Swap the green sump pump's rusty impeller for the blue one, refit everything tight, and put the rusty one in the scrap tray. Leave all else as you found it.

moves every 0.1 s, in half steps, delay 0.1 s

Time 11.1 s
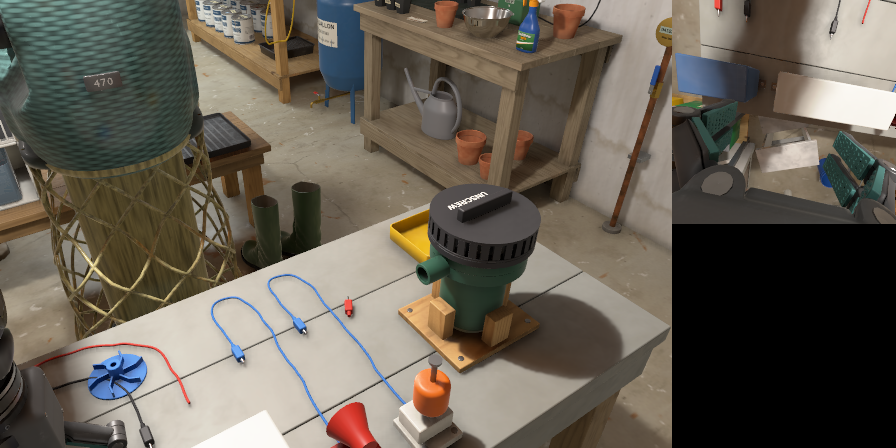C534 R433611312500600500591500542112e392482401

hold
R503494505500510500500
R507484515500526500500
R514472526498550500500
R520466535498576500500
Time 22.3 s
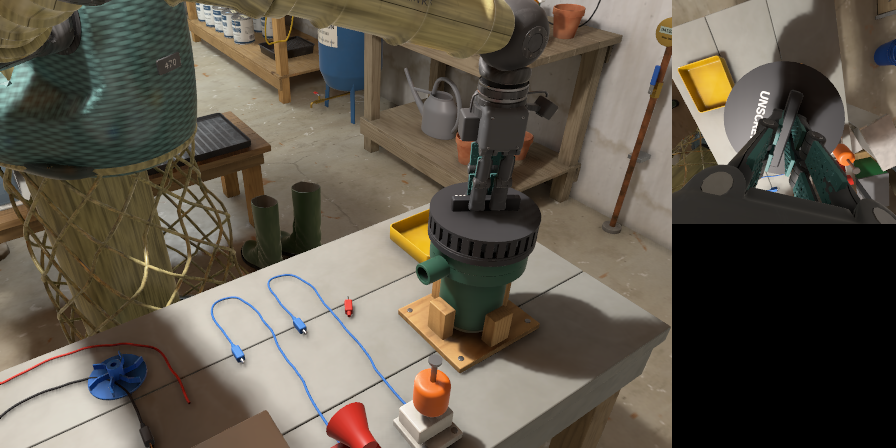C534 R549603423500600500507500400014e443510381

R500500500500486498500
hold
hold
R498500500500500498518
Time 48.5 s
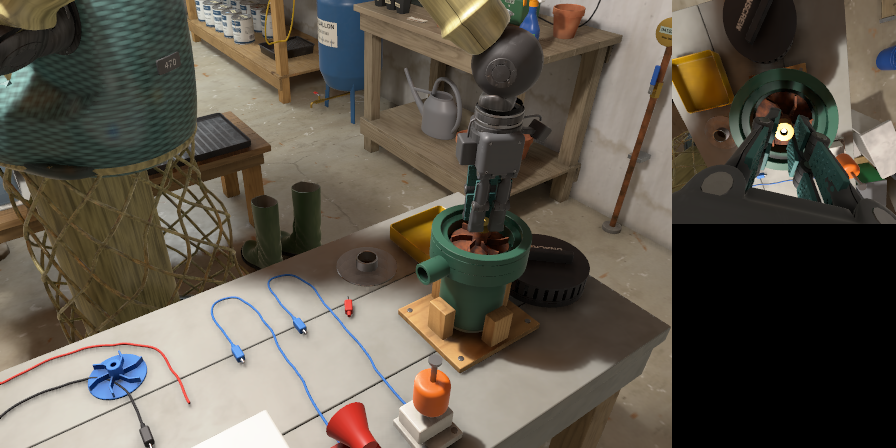C534 R549612423500600500504500400021e466475458

R498502500500478500500
R498502500500472500500
R498502500500466500500
R498502500500460500500
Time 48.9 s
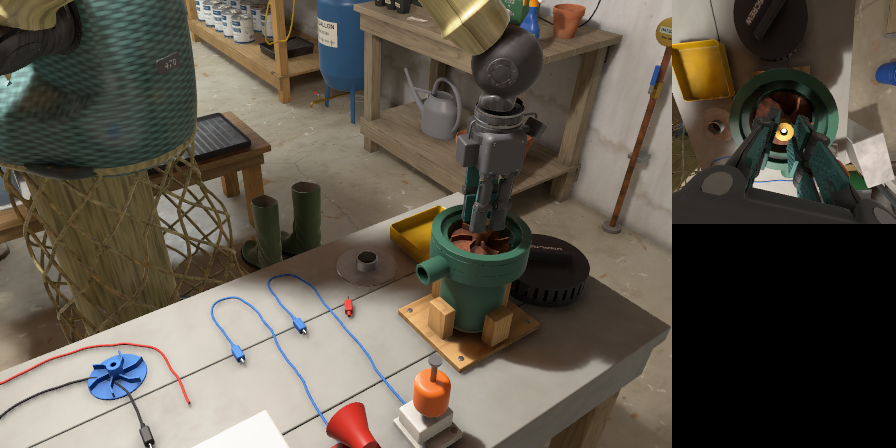C534 R549612423500600500519500402021e466474456

R498502500500448500500
R498502500500434500500e486498454
R498502500500416500500
R498502500500402500500e481502430
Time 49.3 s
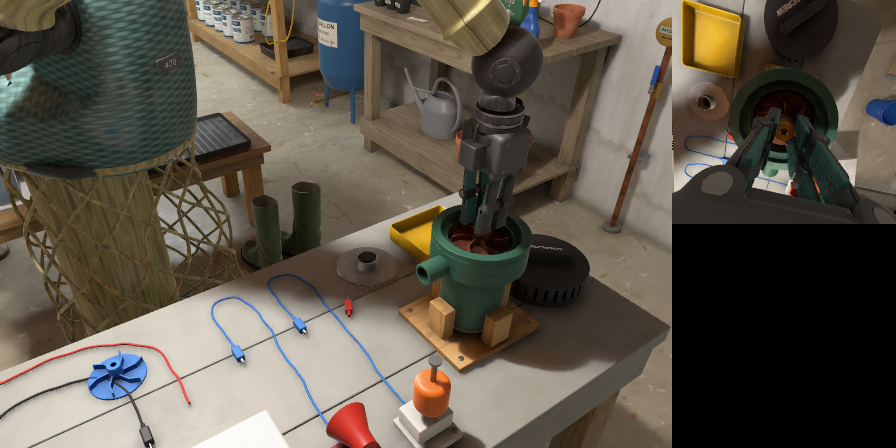C534 R549612423500600500555500417021e464474448

R498502500500396500500
R498502500500394500500
R498502500500396500500e480514425
R498500500500396502500
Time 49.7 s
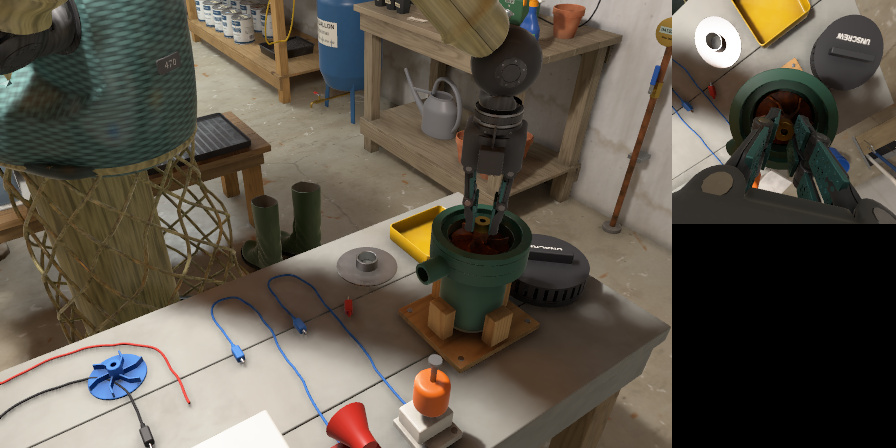C534 R549612423500600499598499478021e460475435

R498500500500394502500
R498500500500394502500
R498500500500396502500e481530428
R498500500500396502500
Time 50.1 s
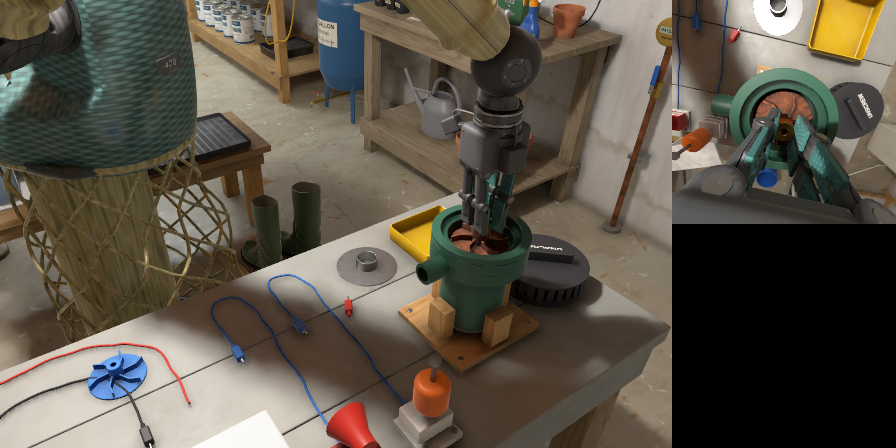C534 R549612423500600499584500554021e456478420

R498500500502396502500
R498500500502396502500
R498500500500394500500e482536443
R498500500500394500500
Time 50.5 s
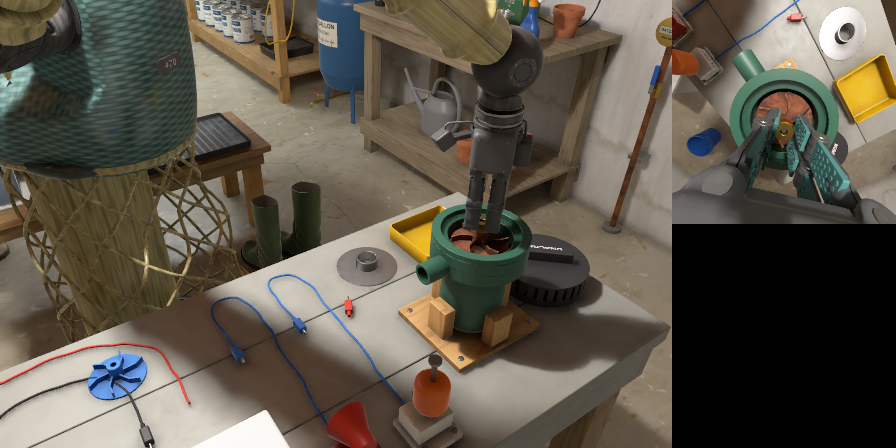C534 R549612423500600500521500598021e453485407

R498500500500396500500e485540450
R498500500500396502500
R498500500500396502500
R498500500500394500500e487536460
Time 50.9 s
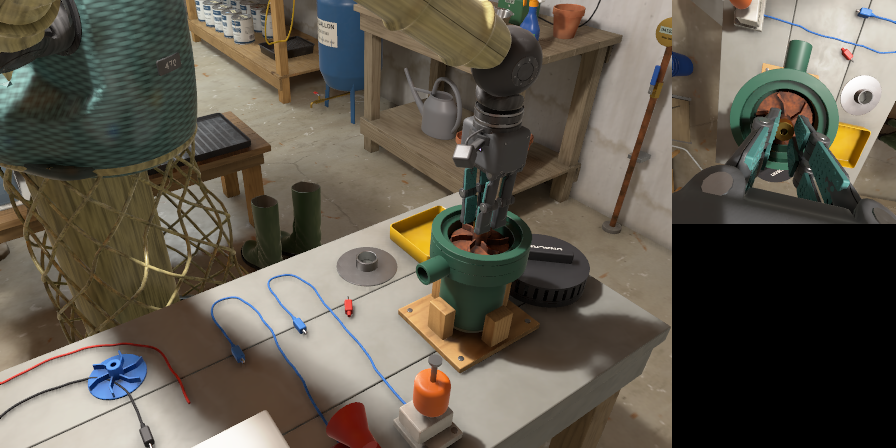C534 R549612423500600499446501584021e449493397

R498500500500394500500
R498500500500396502500e491540465
R498500500500396502500
R498500500500396502500
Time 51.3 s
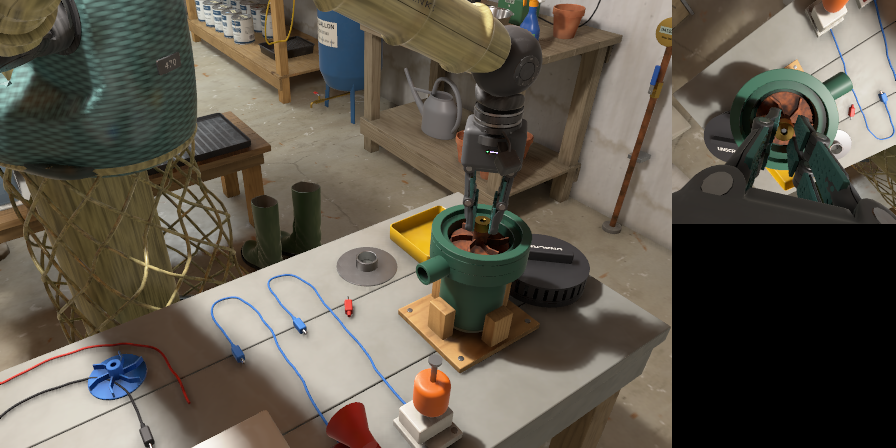C534 R549612423500600499402501520021e447501390

R498500500500396502500e490534473
R498498500500396502500
R498498500500396502500e493532479
R498498500500396500500
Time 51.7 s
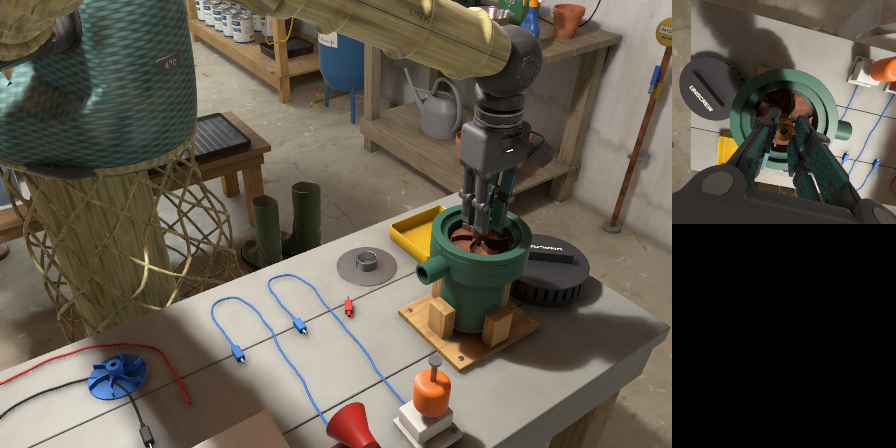C534 R549612423500600500417500444021e446507384

R498498500500394500500e494530481
R498498500500398500500
R498498500500408500500e495524487
R498498500500424500500
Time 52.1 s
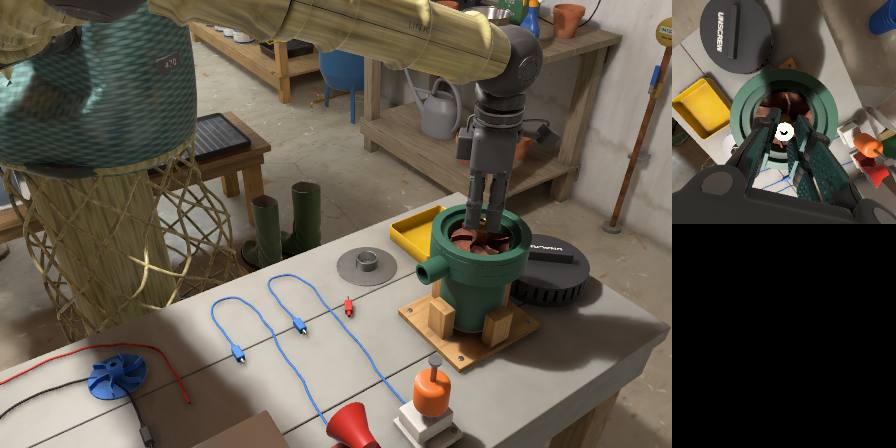C534 R549612423500600500480500402021e445513381

R498498500500456500500
hold
hold
R498498500500500500516
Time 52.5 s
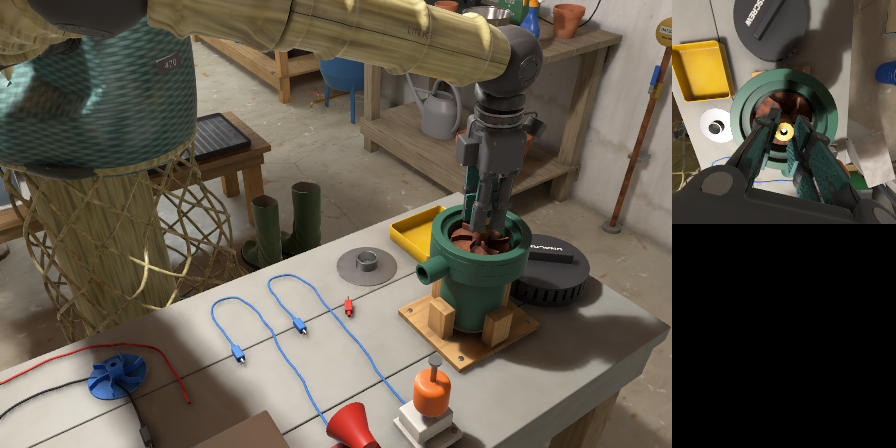C534 R549612423500600500516500401021e444516379

hold
hold
hold
R500500502500506500500
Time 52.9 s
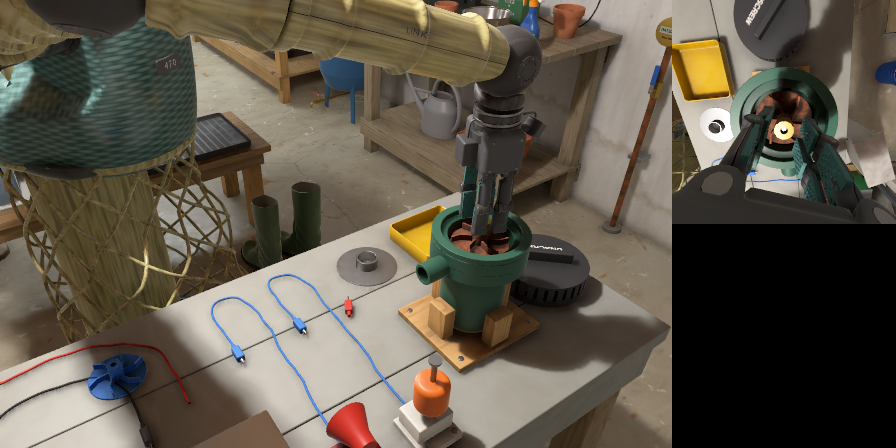C534 R549612423500600500516500401037e444516379

R500500502500538500500e503496503
R498498502500574500500
R500498502500594500500e509446531
R500500500500602500500
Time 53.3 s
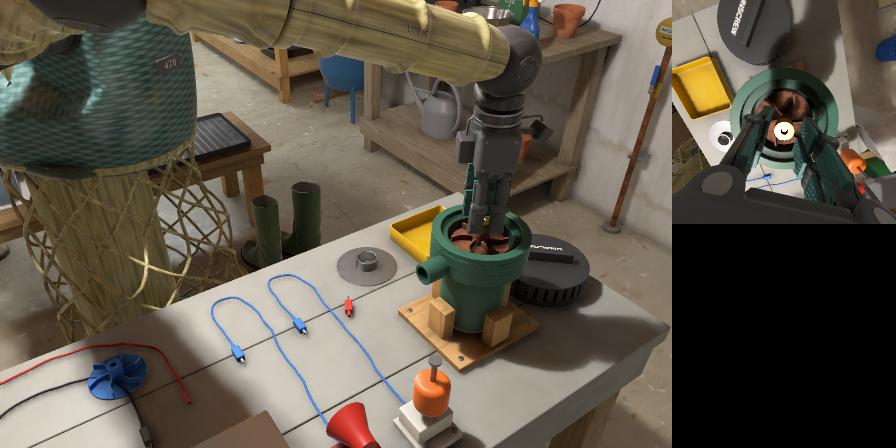C534 R549612423500600500487500401037e444514380

R500498502500604500500
R500500500500604500500e507468523
R500500498500604500500
R500498500500602500500
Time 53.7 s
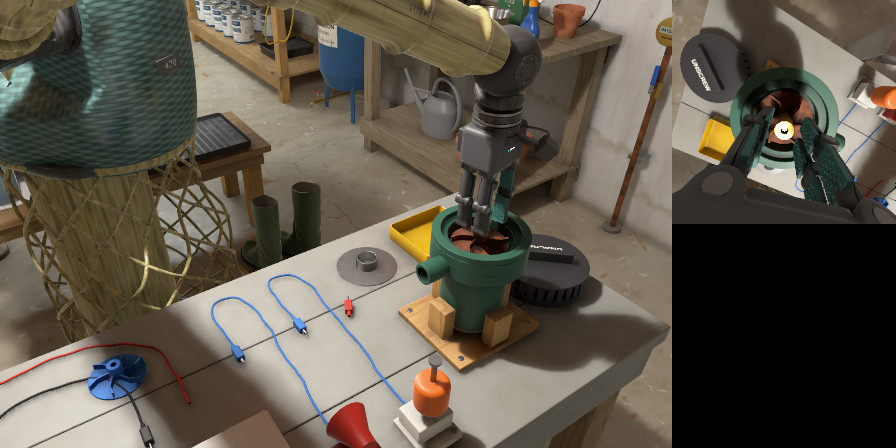C534 R549612424500600500421500439037e447504387

R501498504500604500500e508468527
R500498502500608500500
R500502500500608500500
R500500500500608500500e510464539
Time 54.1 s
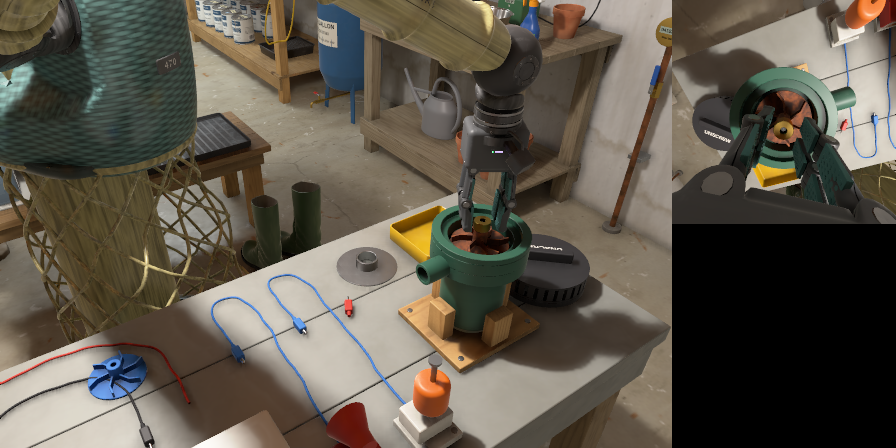C534 R549612424500600500401500515037e449496393

R500498502500610500500
R500498500500610500500
R500498500500608500500e512466547
R500500500500608500500
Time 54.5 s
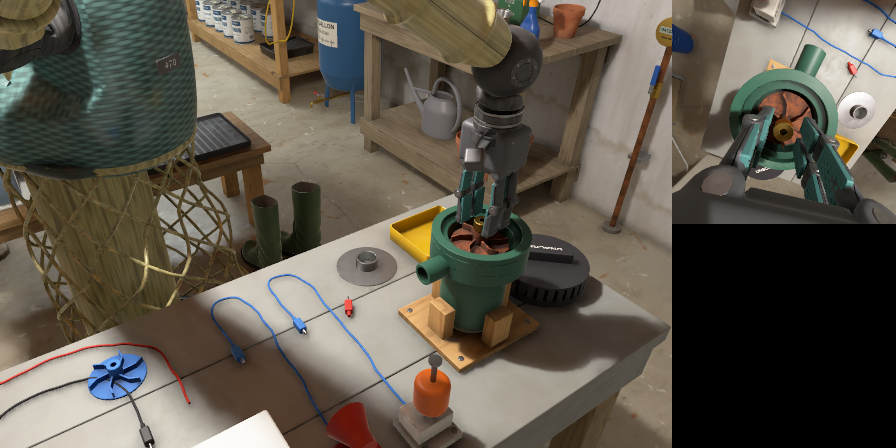C534 R549612423500600500445500584037e451488403

R500500500500608500500
R498500502500608500500e516468558
R498498502500608500500
R500500500500608500500
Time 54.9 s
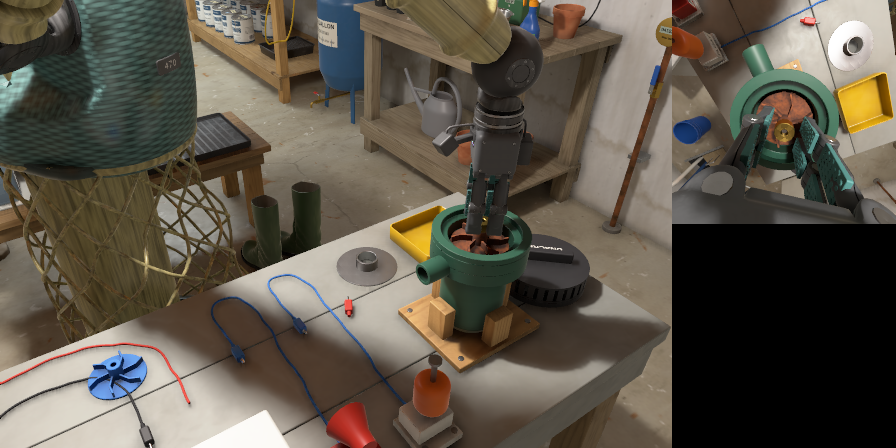C534 R549612423500600500525500597037e455481415

R502500500500610500500e518478566
R500500502500608500500
R500500502500602500500
R500498500500596500500e517488560
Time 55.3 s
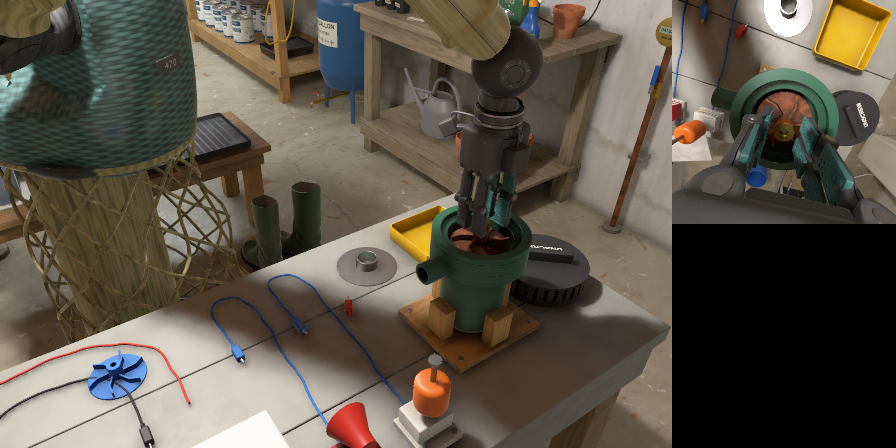C534 R549612423500600500584500555037e459476430

R498498500500594500500e511492545
R498500500500600500500
R500500500500606500500e518498566
R502500502500608500500
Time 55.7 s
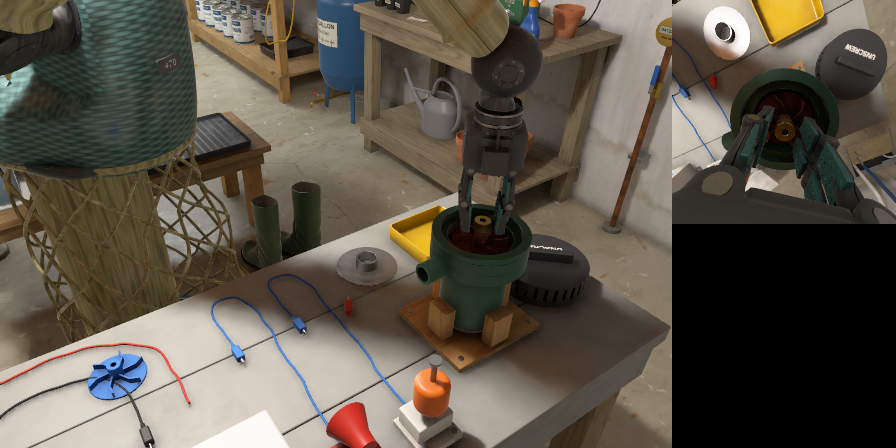C534 R549612423500600500596500473037e462474442

R500500502500608500500
R500500500500608500500e519506572
R500500500500600500500e514506554
R500500500500578500500e509506533
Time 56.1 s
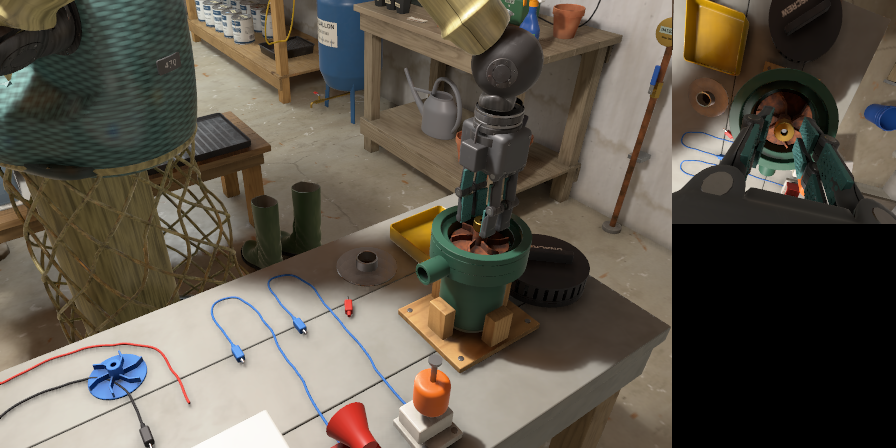C534 R549612423500600501544500410037e466475458

R498500500500552500500e503502514
R498500500498524500500
hold
R500500502500500500500
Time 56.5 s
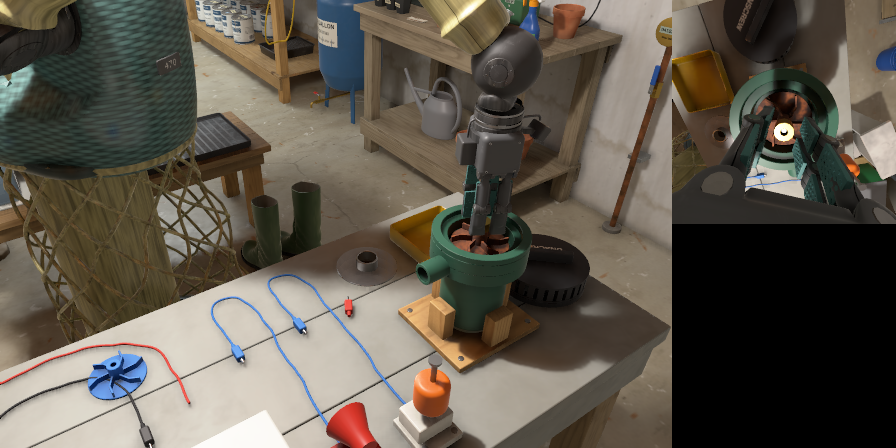C534 R549612423500600500504500400037e467475463

R500500500500500500463
hold
hold
hold
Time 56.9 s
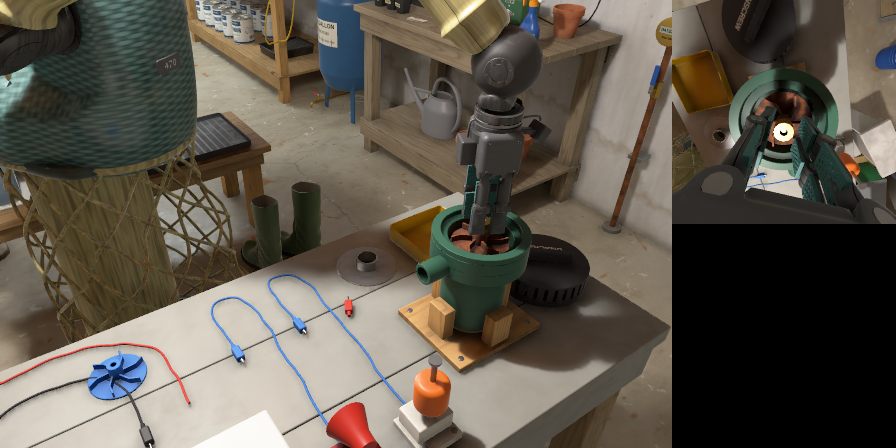C534 R549612423500600500503500400023e467475463

hold
hold
R500500500500488500500
R500500500500460500500e491494465
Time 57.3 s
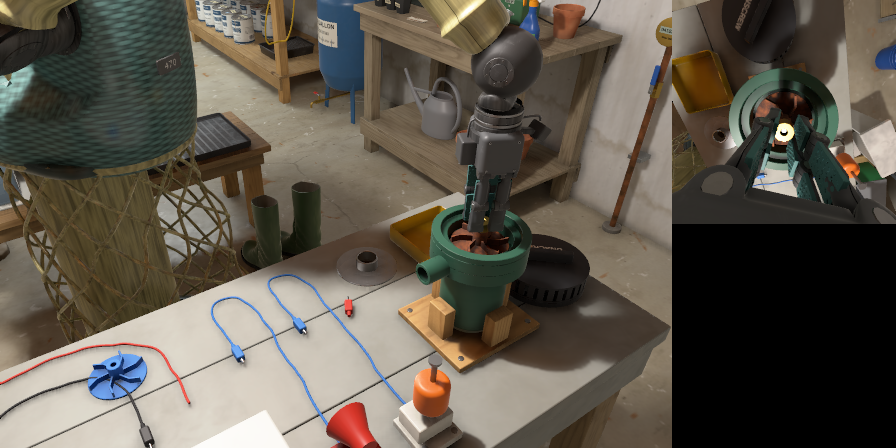C534 R549612423500600500505500400021e467475463

R500500500500430500500
R500500500500408500500
R500500500500396500500
R500500500500392502500e480498423
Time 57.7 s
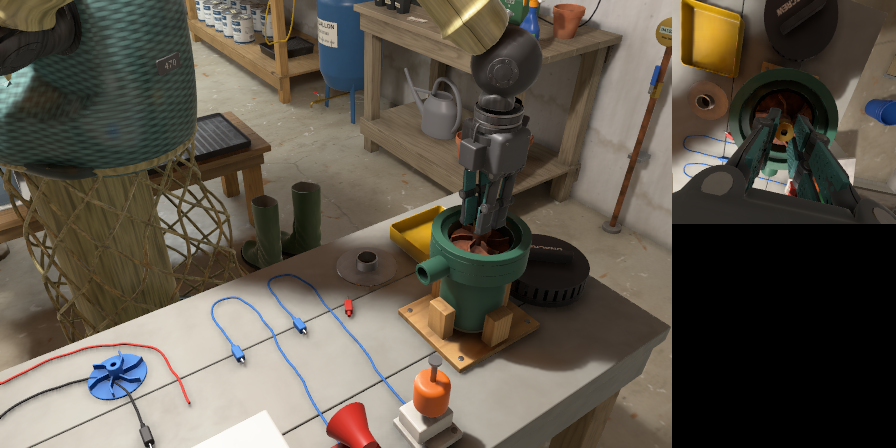C534 R549612423500600499558499419021e465474454

R500500500500390502500
R500500500502390502500
R500500500502392502500
R500498500502392502500e477516421
